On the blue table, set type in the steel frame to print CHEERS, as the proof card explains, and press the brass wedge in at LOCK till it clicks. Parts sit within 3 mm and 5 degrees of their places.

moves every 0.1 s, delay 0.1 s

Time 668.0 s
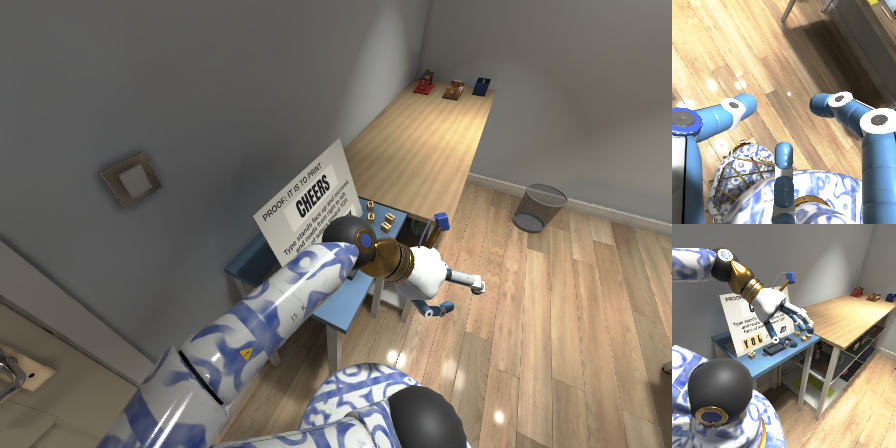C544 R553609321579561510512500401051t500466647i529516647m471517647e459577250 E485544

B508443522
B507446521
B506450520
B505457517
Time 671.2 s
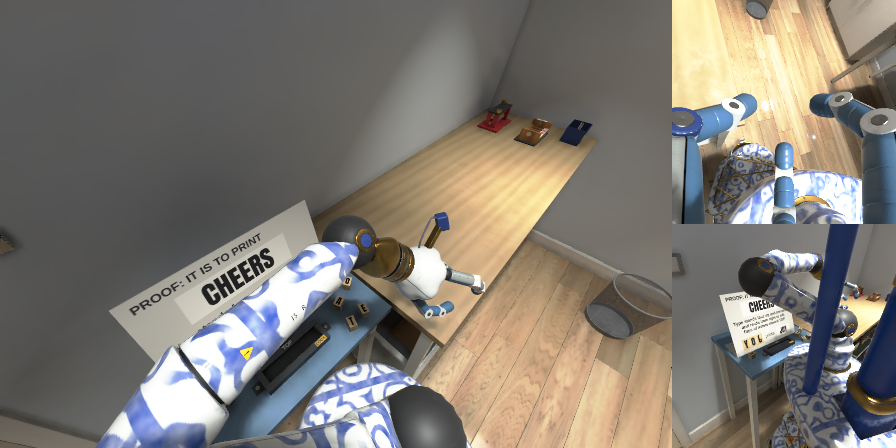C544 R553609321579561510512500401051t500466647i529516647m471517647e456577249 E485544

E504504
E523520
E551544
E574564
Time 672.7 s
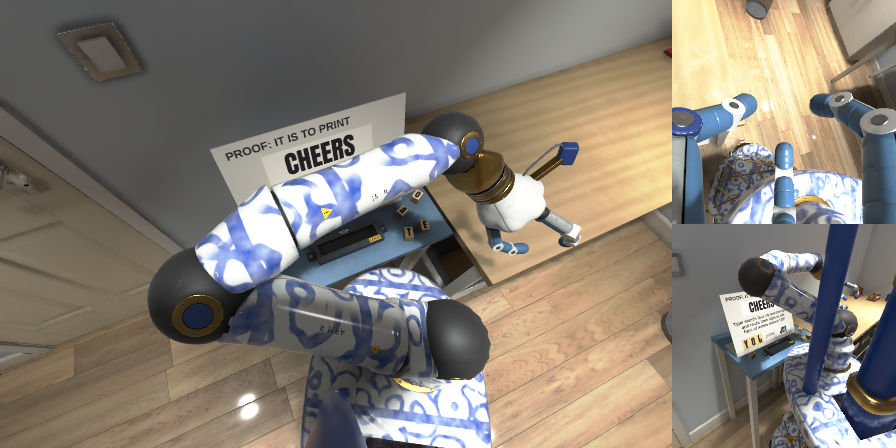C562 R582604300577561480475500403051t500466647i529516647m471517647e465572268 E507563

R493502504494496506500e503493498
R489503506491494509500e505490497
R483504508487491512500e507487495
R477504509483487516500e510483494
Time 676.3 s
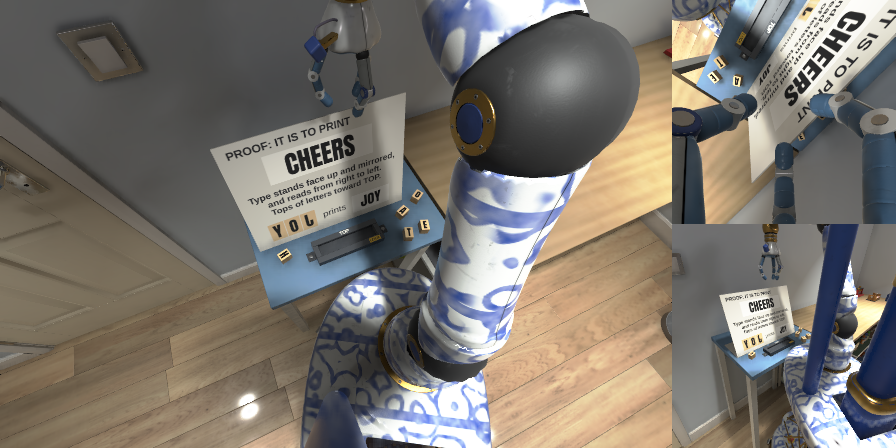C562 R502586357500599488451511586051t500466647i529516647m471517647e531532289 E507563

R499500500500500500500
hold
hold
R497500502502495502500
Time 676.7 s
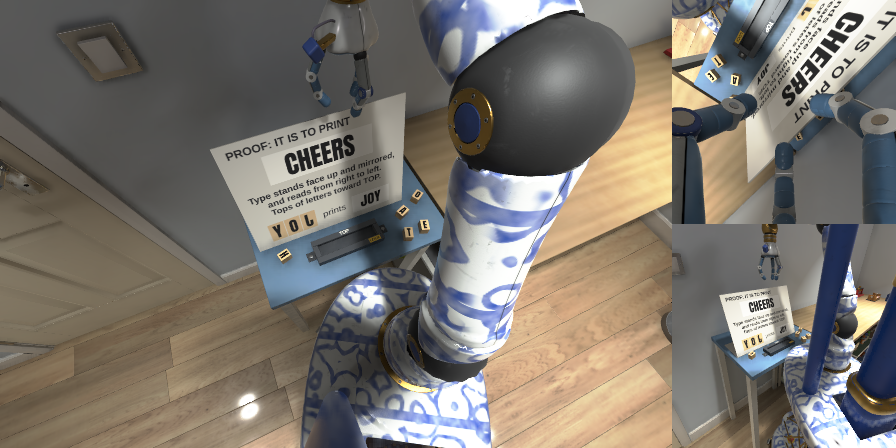C562 R502586357500599488451511586051t500466647i529516647m471517647e530532289 E507563

R494500506504489503500
R490501510506482505500
R486502513509477506500
R483503515510473506500
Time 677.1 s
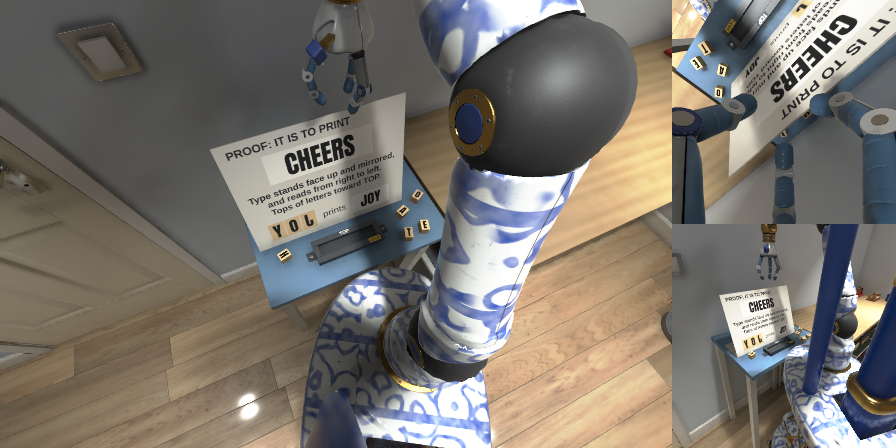C562 R497587361495600496431499572051t500466647i529516647m471517647e531532288 E507563

R481504516510470506500
R480507518510470505500
R480509518509470503500
R479512518508469502500
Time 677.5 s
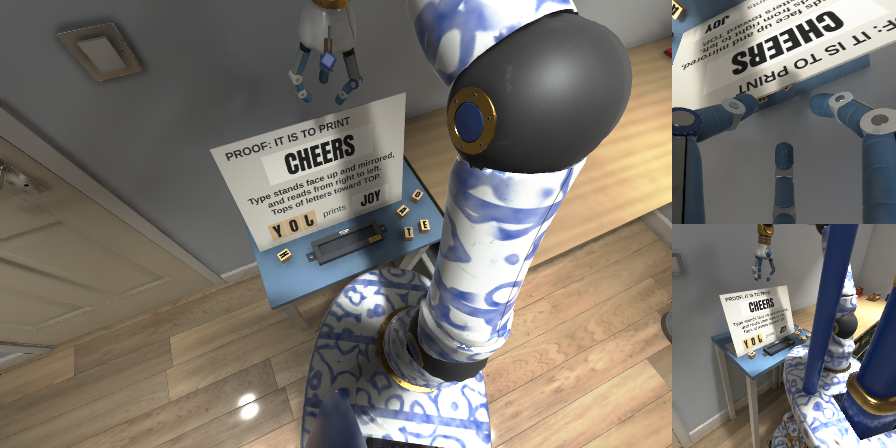C562 R488590369487599506407486533051t500466647i529516647m471517647e530533291 E507563

R479515519508468501500
R479519518506469500500
R478522518505470499500
R478527517503470498500
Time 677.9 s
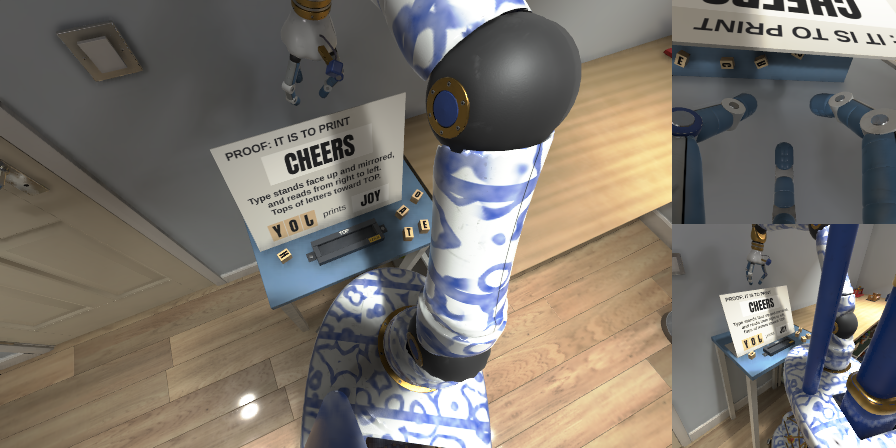C562 R479598377483598507402485485051t500466647i529516647m471517647e527538300 E507563

R479531515502470497500
R479536513500471497500
R479543511498473496500
R480550506496479496500
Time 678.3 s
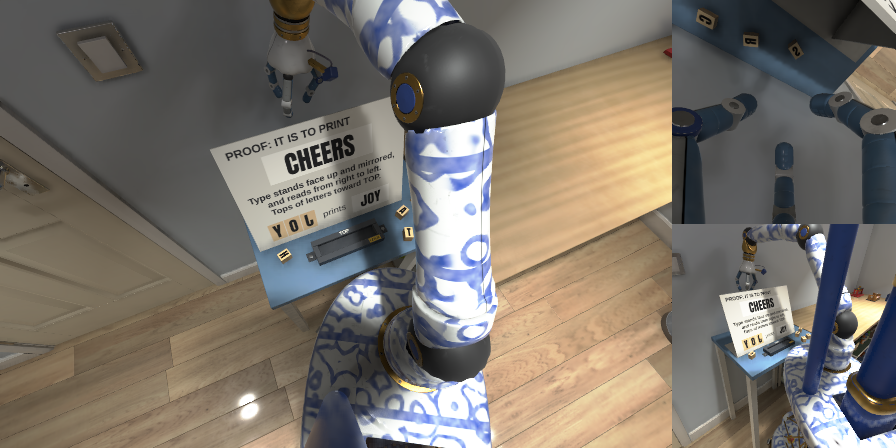C562 R471611382486599501415488449051t500466647i529516647m471517647e521548313 E507563

R482554500495486495500
R487555492494496494500
R490555486494505493500
R494551484496511494500e484511502
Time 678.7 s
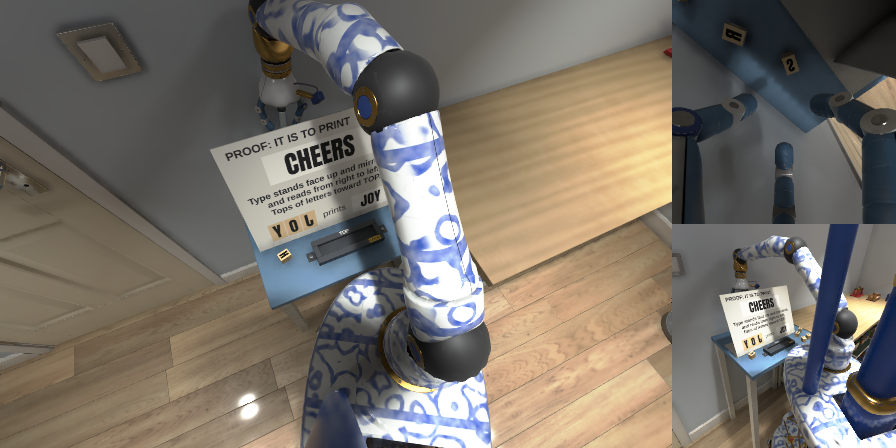C562 R464635380494599491422490438051t500466647i529516647m471517647e514558321 E507563

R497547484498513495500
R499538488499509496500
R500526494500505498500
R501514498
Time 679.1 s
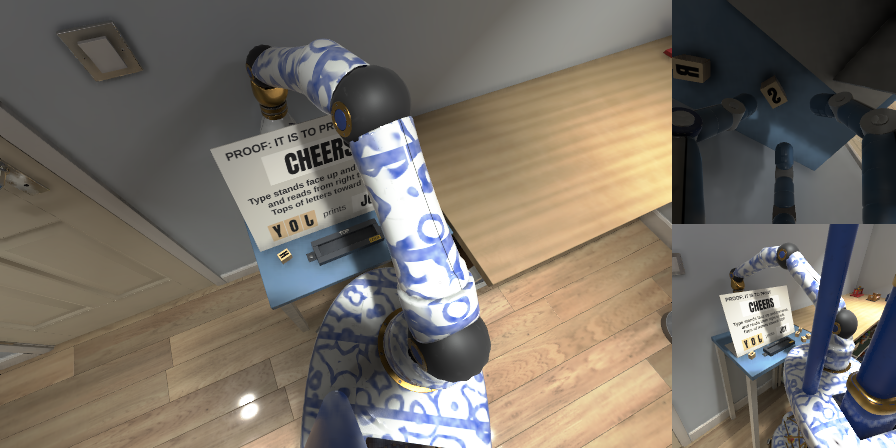C562 R463654375500599488413494450051t500466647i529516647m471517647e509562322 E507563

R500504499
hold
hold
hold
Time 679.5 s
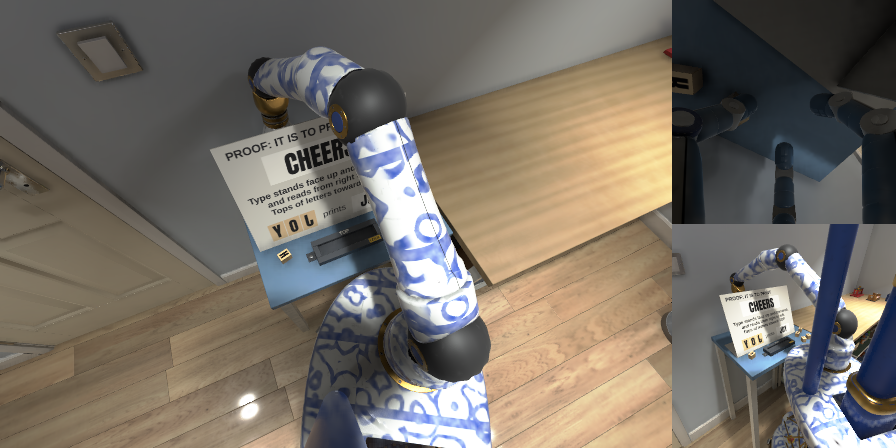C562 R463656374500599488413494451051t500466647i529516647m471517647e509562322 E507563

hold
R502495503500501503500
R505493507501504505500
R509498511500510509500
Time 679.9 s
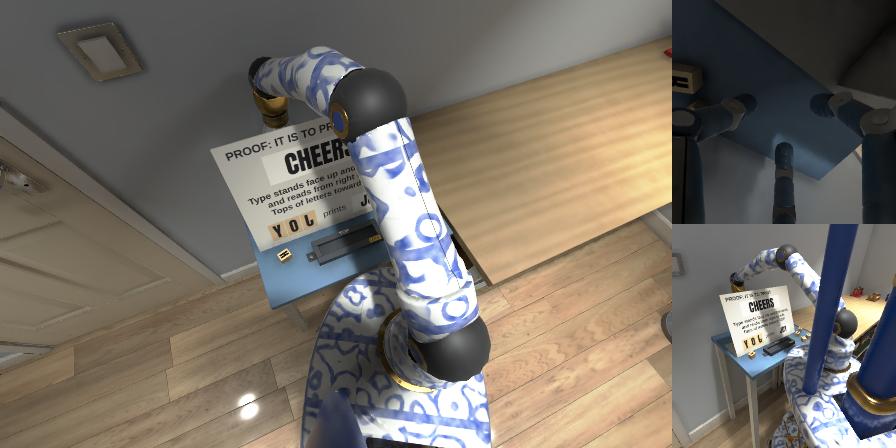C562 R463655375497599488412492453051t500466647i529516647m471517647e512561322 E507563

R510505513499515512500
R512507514499522513500
R511507512497528512500
R509504509495530509500
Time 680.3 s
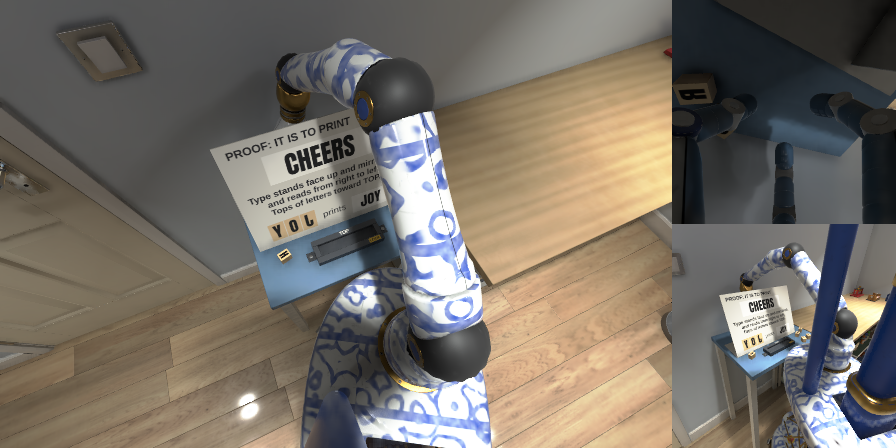C562 R467656381478597490405476478051t500466647i529516647m471517647e521559325 E507563

R508502508494531506500
R506500506493532504500
R504499505493531503500
R503497505493531503500
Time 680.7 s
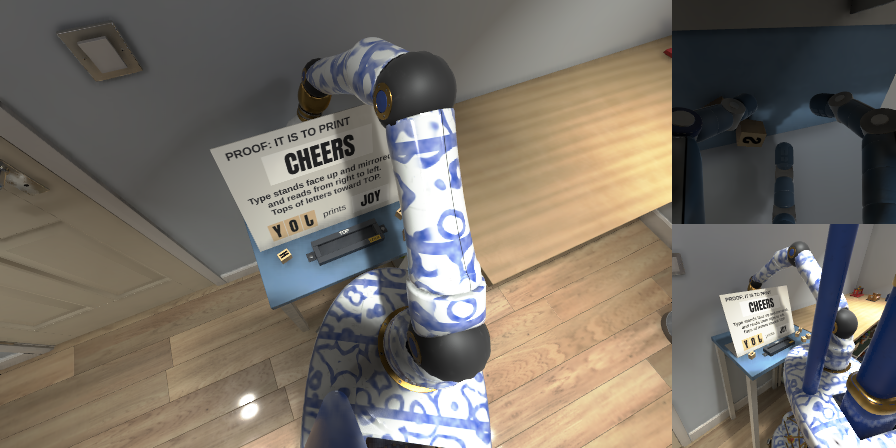C562 R470657384466594494409469526051t500466647i529516647m471517647e523558324 E507563

R502495505493532502500
R501494505493531501500
R499493505493529501500
R497492506493525501500
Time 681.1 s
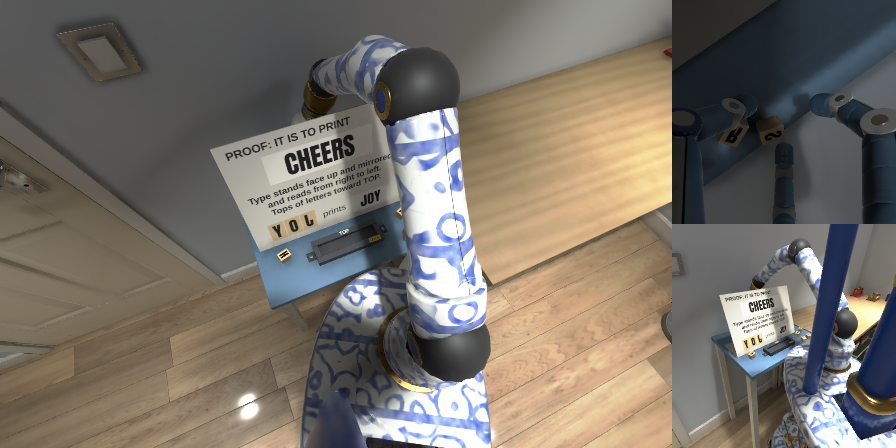C562 R470655387463593501436474572051t500466647i529516647m471517647e522555321 E507563

R496493506493519500500
R495501505494512499500
R496507504496506499500
R497507503498502500500
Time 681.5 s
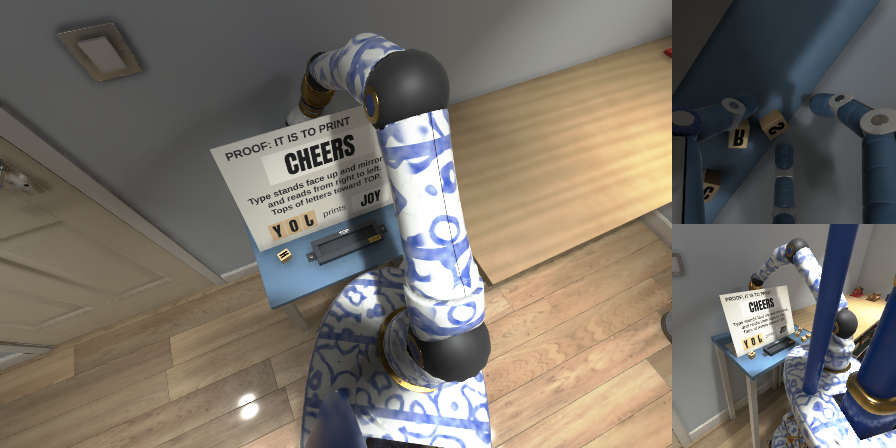C562 R468655389464593500452482586051t500466647i529516647m471517647e519558322 E507563

hold
hold
hold
R502500500501505495500
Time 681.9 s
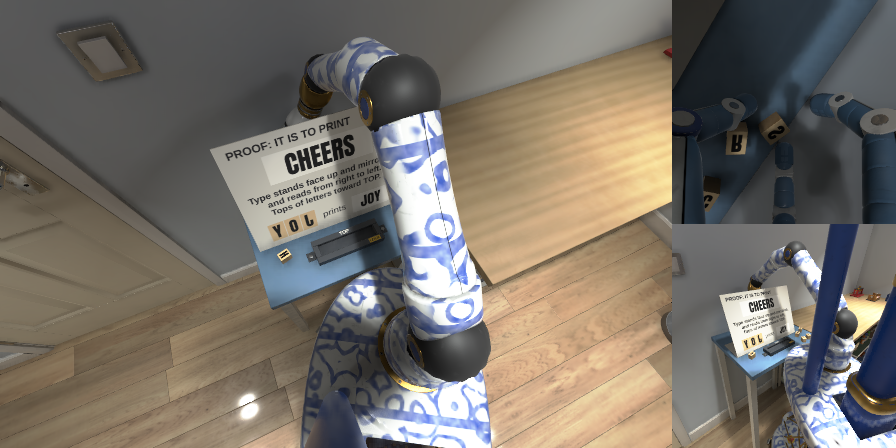C562 R468655390464593500452482586051t500466647i529516647m471517647e519559323 E507563

R504500501503510490500
R505500501505516486500
R507501502506519483500
R505501502506518484500
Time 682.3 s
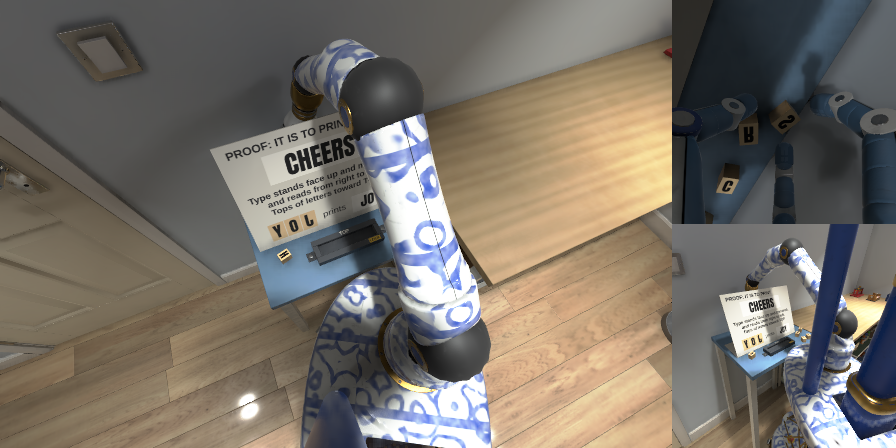C562 R471656391487598512471485594051t500466647i529516647m471517647e509557317 E507563

R504500502506514488500
R503500501504507494500
R501500500
hold
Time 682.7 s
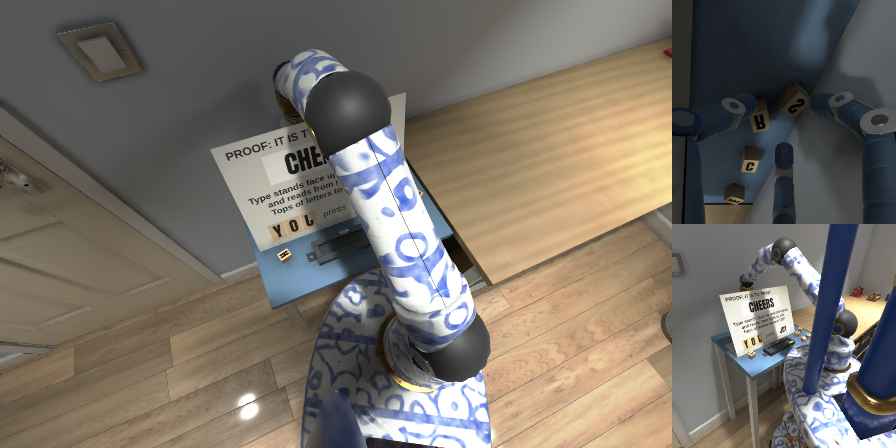C562 R472657391495598517478482596051t500466647i529516647m471517647e503557313 E507563

R500500500500500499500
hold
hold
R499506501
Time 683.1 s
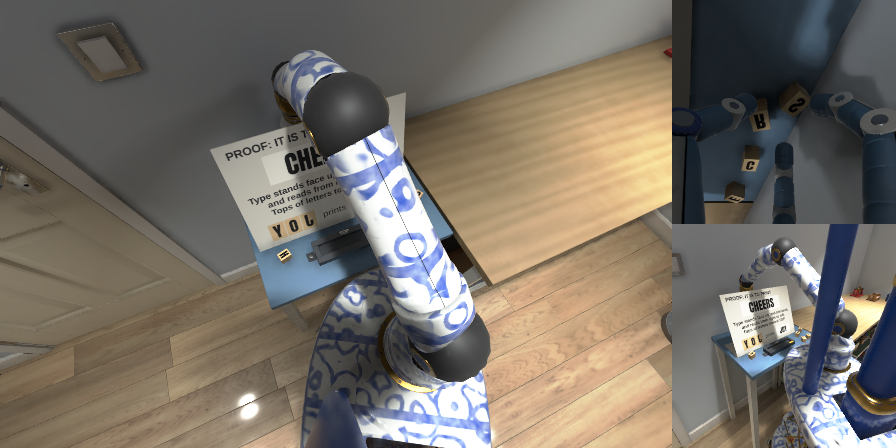C562 R472657391496598517478483596051t500466647i529516647m471517647e502557313 E507563

R498513503
R498517504
R499518504t500503500i498499500m502498500e494511505
R500517503t500503499i496498499m504498499
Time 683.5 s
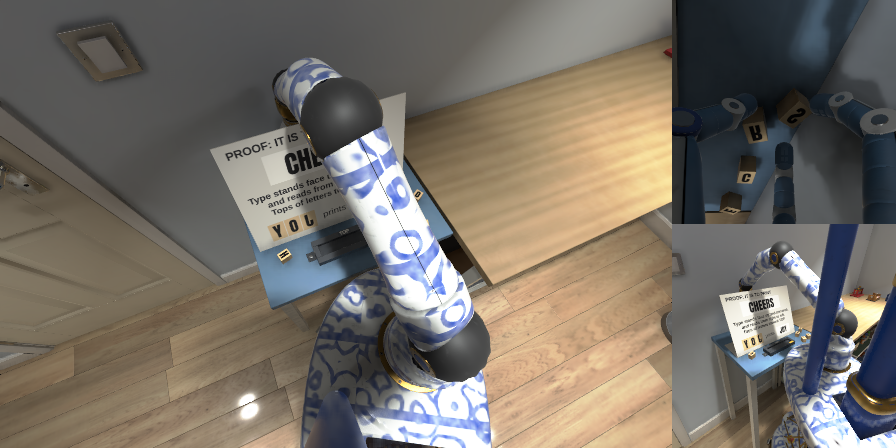C562 R472663393496599517478483596051t500467647i529516647m471517647e500561316 E507563

R499514502t500503499i495497498m505497498
R500509501t500504500i496498500m503498500
R500505500t500508501i497498501m503498501
R500502500t500508501i497499501
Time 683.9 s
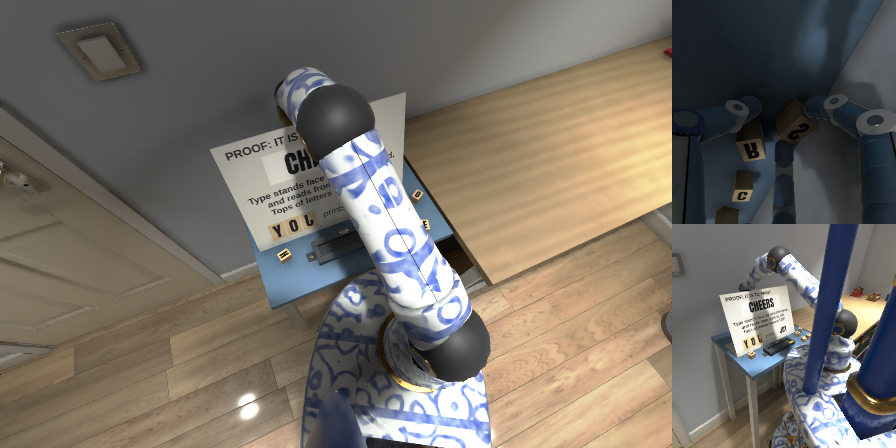C562 R471668393496598517478483596038t500474647i524514647m476514647e499564317 E507563

Rt500504500i496498500m504498500
Rt500503500i496498500m505497500
Rt500502499i497498499m504498499
Rt500503499i496498498m504498498
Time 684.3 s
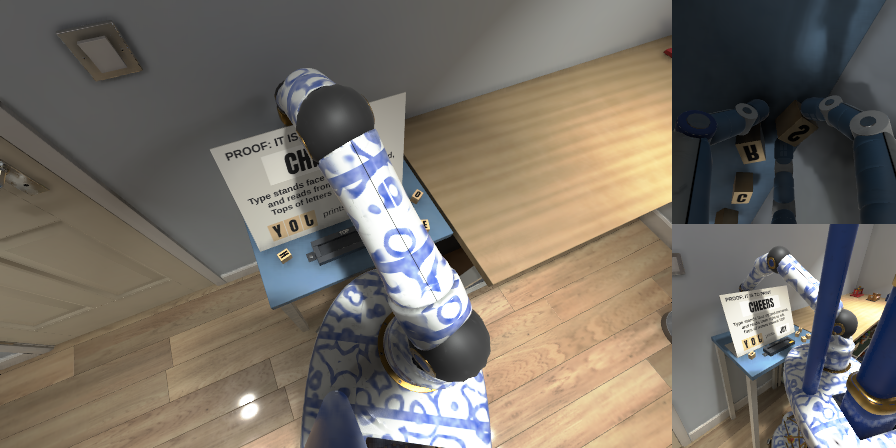C562 R471668393496598517478483596032t500478646i522512647m478512647e499564318 E507563

hold
hold
R500498500
R500496500
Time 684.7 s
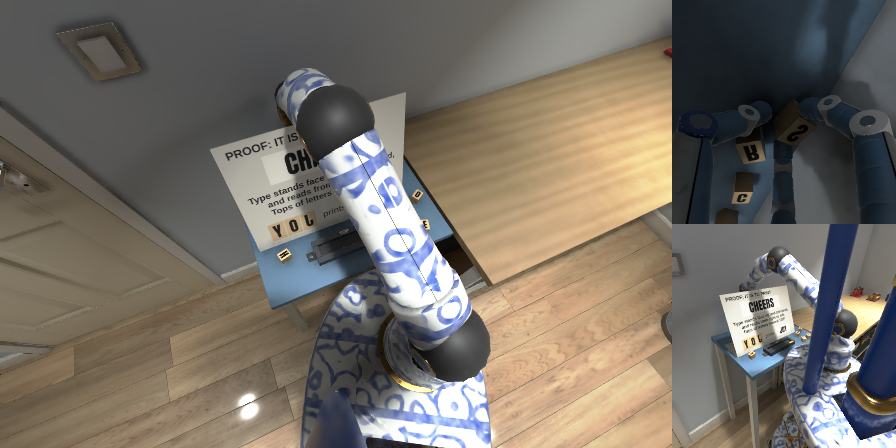C562 R471668393496598517478483596030t500479646i521511646m478512646e499564317 E507563

R500493500
R500489499
R500482498500501501500
R501472498501504501500
